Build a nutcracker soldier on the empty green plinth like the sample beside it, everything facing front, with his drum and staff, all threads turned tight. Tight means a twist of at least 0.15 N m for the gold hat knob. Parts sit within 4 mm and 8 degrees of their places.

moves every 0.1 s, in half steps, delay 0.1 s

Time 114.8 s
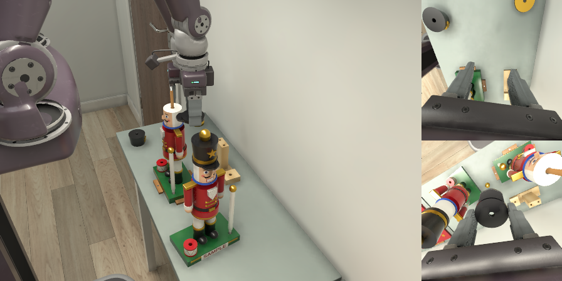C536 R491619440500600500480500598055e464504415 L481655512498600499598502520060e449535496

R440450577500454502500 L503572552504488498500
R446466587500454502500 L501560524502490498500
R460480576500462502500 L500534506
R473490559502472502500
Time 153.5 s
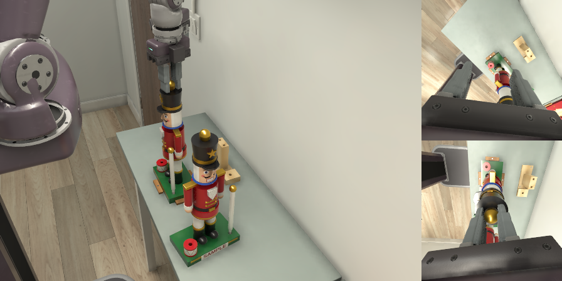C536 R477615463500600500584500554023e452503425 L474609503500600500590501457067e429501486

R498500498500622500500
R498500498500612500500
R498500498500572500500
hold
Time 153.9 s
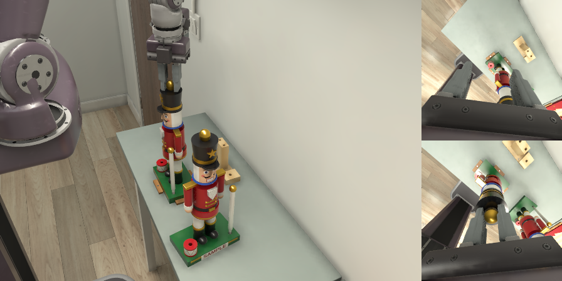C536 R477615463500600500597500474023e452503425 L474609503500600500590501457067e429501486

hold
R498500498500500500500
R498500498500492500510
R498500498500452500508
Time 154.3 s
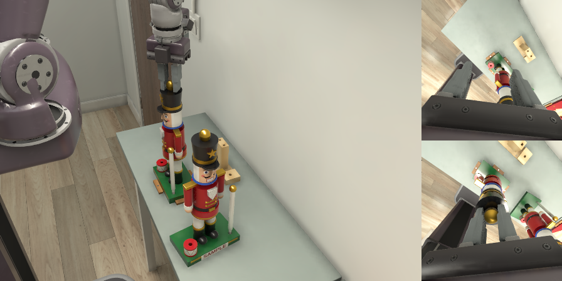C536 R476615463500600500595500470023e452503425 L474609503500600500590501457067e429501486

R498500498500406498500
R500498500500384498500
R498496500500380500500
R498498498500380500500
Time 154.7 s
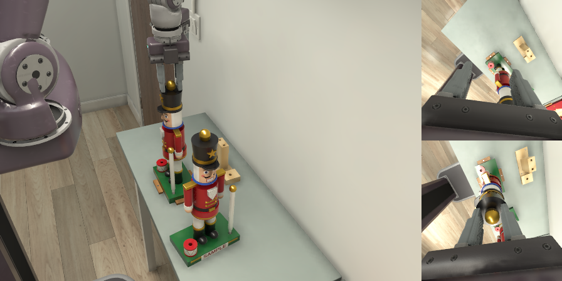C536 R476615463500600500597500526033e452503425 L474609503500600500590501457067e429501486

R498498498500380500500
R498498498500380500500
R498498498500378500500
R500498498500380500500
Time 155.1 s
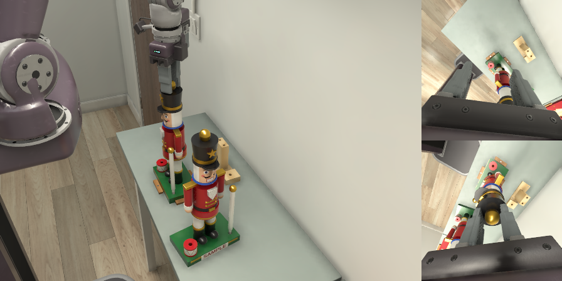C536 R476615463500600501531499595031e452503425 L474609503500600500590501457067e429501486

R498498498498380500500
R498500498498380500500
R498500498500380500500
R498498498500380500500
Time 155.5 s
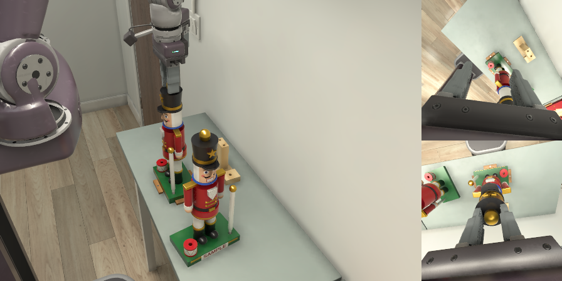C536 R476615463500600500446500584031e452504425 L474609503500600500590501457067e429501486

R498498496500380500500
R498498496500380500500
R500498498500378500500
R500498498500380500500
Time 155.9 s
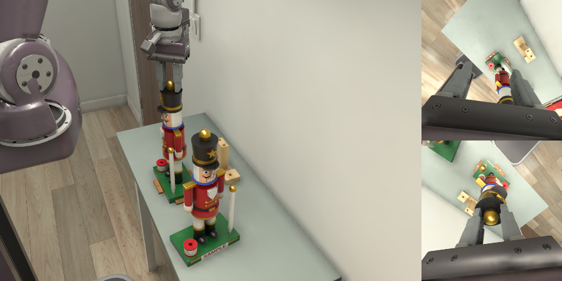C536 R476615463500600500401500512031e452503425 L474609503500600500590501457067e429501486

R498500498500380498500
R498498498500380498500
R498498498500380500500
R500498498500380500500
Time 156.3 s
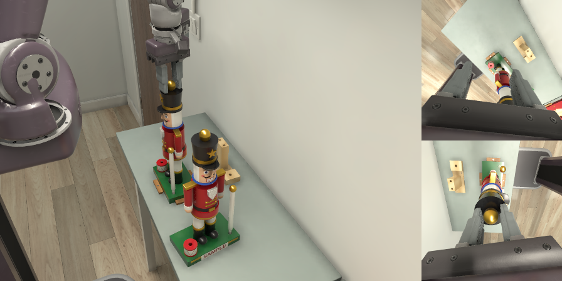C536 R476615463500600500421500439031e452503425 L474609503500600500590501457067e429501486

R500500496500380500500
R498498496500378500500
R498498498500380500500
R498498498500380498500
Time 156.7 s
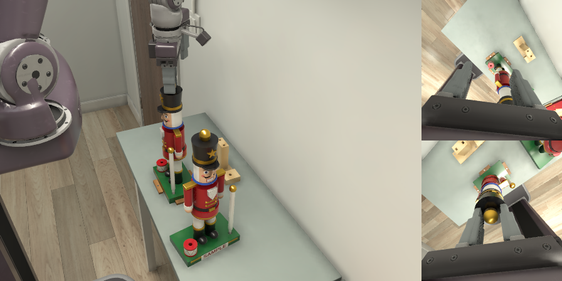C536 R476615463500600500498500400031e452504425 L474609503500600500590501457067e429501486

R500498498500396498488
R498498498500476500500
R498498498500566500500
R498498498502612500500
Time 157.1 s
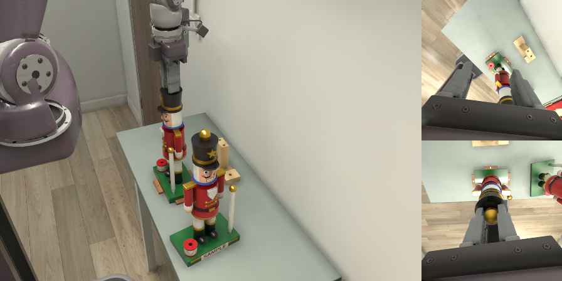C536 R476615463500600500548500412023e452504425 L474609503500600500590501457067e429501486

R498498498502620500500
R498498498500622500495
R498500498500622500500
R498500498500620500500
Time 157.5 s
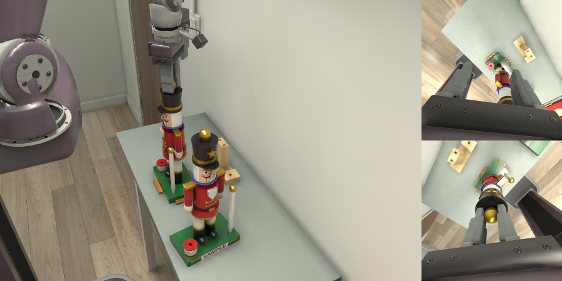C536 R476615463500600500473500404023e452504425 L474609503500600500590501457067e429501486

R498500498500620500500
R498500498500622500500
R498500496502620500500
R498500496502620500500
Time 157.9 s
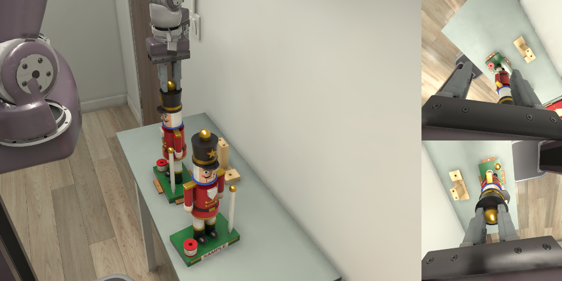C536 R476615463500600500404500470023e452504425 L474609503500600500590501457067e429501486

R500500498500620500500
R500500498500620502500
R498500498500620500500
R498500498500622500500
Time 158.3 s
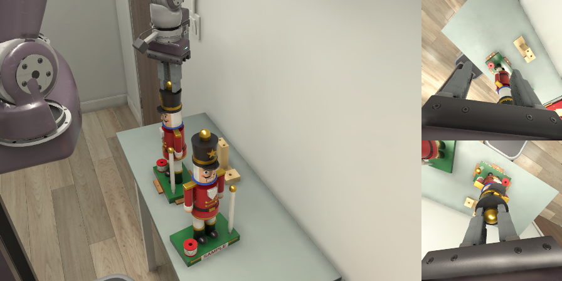C536 R476615463500600500417500555023e452504425 L474609503500600500590501457067e429501486

R498500498502620500500
R498500498502620500500
R498500498500620500500
R500500498500622500500
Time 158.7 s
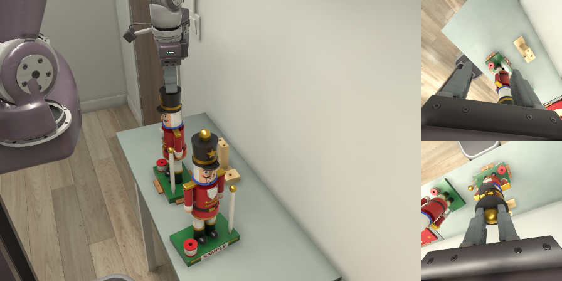C536 R476615463500600500479500598023e452504425 L474609503500600500590501457067e429501486

R500500498502620500500
R498500498502620500500
R498500498500622500500
R498500498500622500500
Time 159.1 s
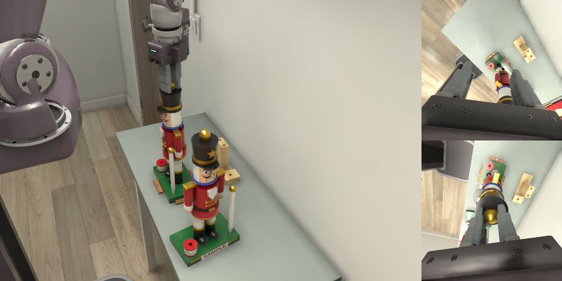C536 R476615463500600500570500571023e452504424 L474609503500600500590501457067e429501486

R498500498500622500500
R498500498500622500500
R498500498500604500510
R500500498500522500508
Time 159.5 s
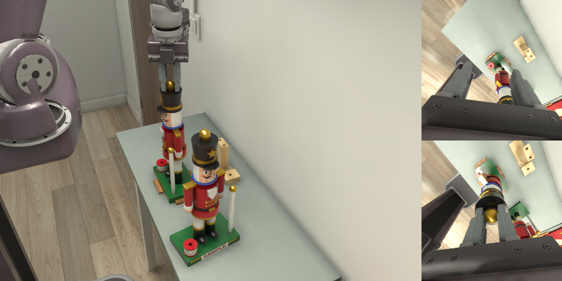C536 R476615463500600500600500491023e452504425 L474609503500600500590501457067e429501486

R500498500500434500500
R498498500500388500500
R498498498500378500500
R498498498502380500500
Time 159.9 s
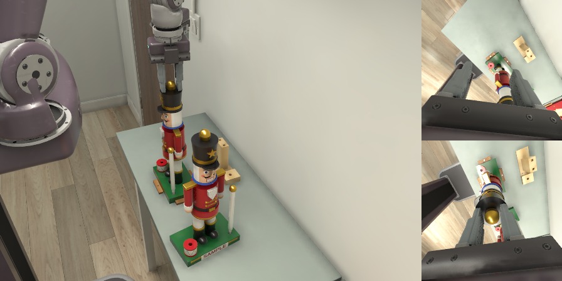C536 R476615463500600500593500536031e452504425 L474609503500600500590501457067e429501486

R498498498502378500500
R498498498500378500500e502496506 Le502502500
R498498498500378500500
R498498498500380500500
